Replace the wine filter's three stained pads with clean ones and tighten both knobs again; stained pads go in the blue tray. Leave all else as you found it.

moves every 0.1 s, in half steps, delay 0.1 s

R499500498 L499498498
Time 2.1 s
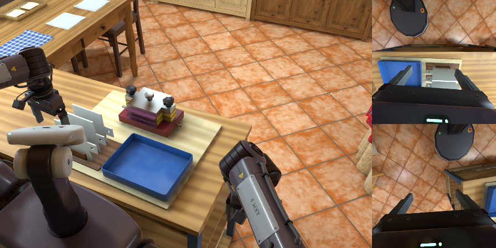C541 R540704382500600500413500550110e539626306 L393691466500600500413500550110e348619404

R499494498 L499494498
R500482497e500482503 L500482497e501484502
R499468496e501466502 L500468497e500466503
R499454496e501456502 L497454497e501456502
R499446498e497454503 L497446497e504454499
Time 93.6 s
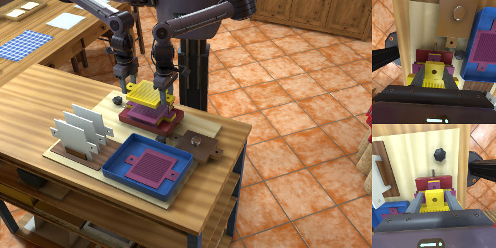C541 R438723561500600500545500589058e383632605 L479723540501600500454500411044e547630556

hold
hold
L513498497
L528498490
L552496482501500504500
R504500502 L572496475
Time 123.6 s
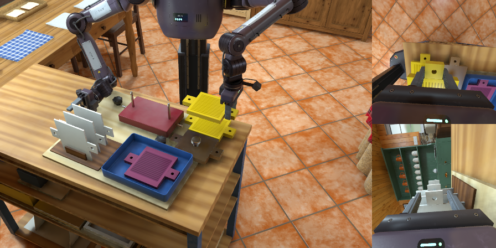C541 R380736531455500411500600500066e379683631 L540723517500600500455500411044e592628564

R501498502500500500466
hold
hold
R503498503
hold
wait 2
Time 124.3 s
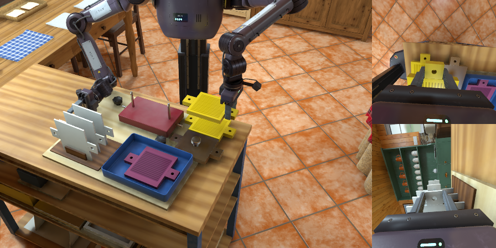C541 R380736531454500411500600500043e378683631 L540723517500600500455500411044e592628564

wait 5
R504498502
hold
hold
hold
R503488503
R503474503
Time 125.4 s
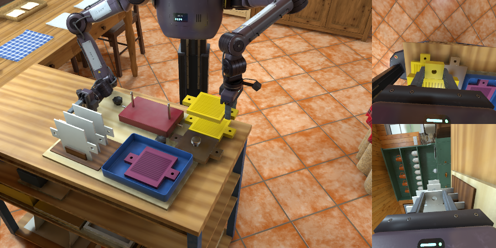C541 R380735531454500411500600500043e378683632 L540723517501600500455501411044e592628564

R503456503
R504442505
R513444510506500495500
R525454516515500490500
R535466521523500487500
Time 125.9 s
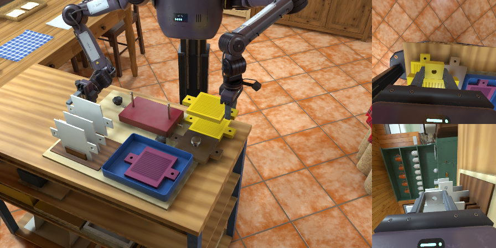C541 R383723532454507411504600507043e374672636 L540723517501600500455500411044e592628564

R539478523529498485500 L501498502
R538484521532498485500
R533486519530500483500
R528490516527500486500
R523492512524498488500
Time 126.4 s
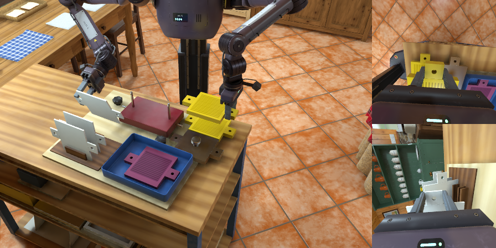C541 R392719537458538417517593533043e372655645 L540723517501600500455501411044e592628564

R522494511521498488500
R520496512521500488500
R518496513521500488500
R517496515520500489500
R518496516522500490500
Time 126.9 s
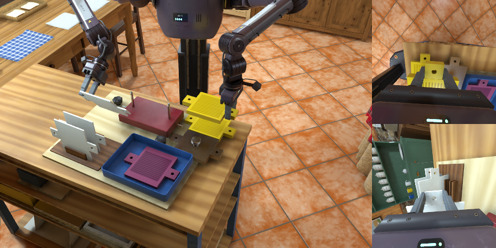C541 R397717539463557426526582550043e372649649 L540723517500600500455500411044e592628564

R527496517526500487500
R531498519528500487500
R538500521532502485500
R543500522532502485500
R535502518524500488500
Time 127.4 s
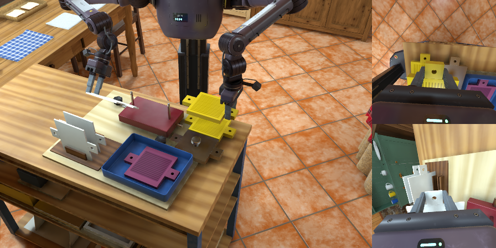C541 R404716544471576442535565567043e372656639 L540723517501600500455500411044e592628564

R527502514517500492500e506512457
R524502511512500493500e502490465
R522500511511500494500e507472467
R522498511512500496500e503466469 Le499502498
R524498511515500493500e505462468 Le499502498
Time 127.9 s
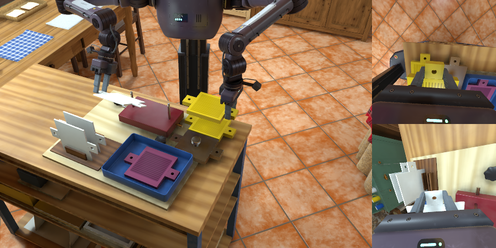C541 R411717547477586455539551577043e373654626 L540723517500600500455500411044e592628564

R532500515520500489500e511454463
R538498518521500488500e515452458
R546498522526500487500e518454452
R554500529532500485500e522460447
R563504534533500484500e524462447
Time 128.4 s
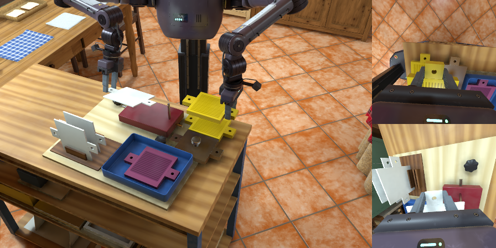C541 R422717552487596476544527586043e376642615 L540723517500600500455500411044e592629564

R568510537530500483500e527464450
R562516535526500484500e526468459
R551520531521500488500e524472466
R534518524514500492500e518482475
R518514513506500495500e510494484
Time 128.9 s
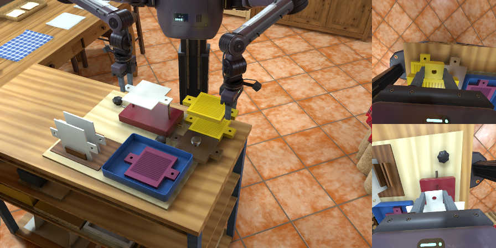C541 R437722560499600499546501589043e383634605 L540723517500600500455500411044e592629564

R508508507e507494492
Re505500493
hold
hold
hold
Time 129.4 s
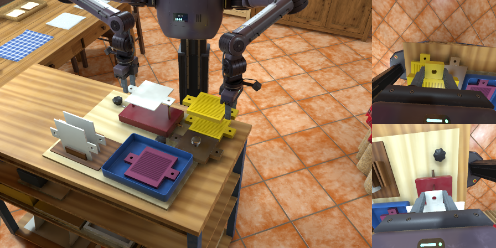C541 R438723561500600500546500589043e383633605 L540723517500600500455500411044e592628564

hold
hold
R500498503
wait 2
R500502503
R500512503
R500534503
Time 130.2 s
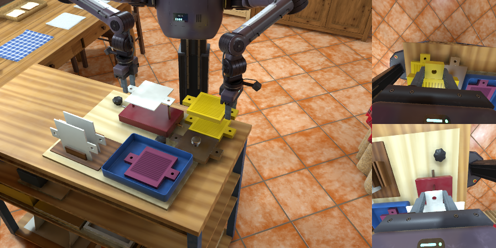C541 R438724561500600500546500589043e383634605 L540723517500600500455500411044e592628564

R501556502
R501566502
R500564503e508524478
R500554503e508518481
R500544503e507516484
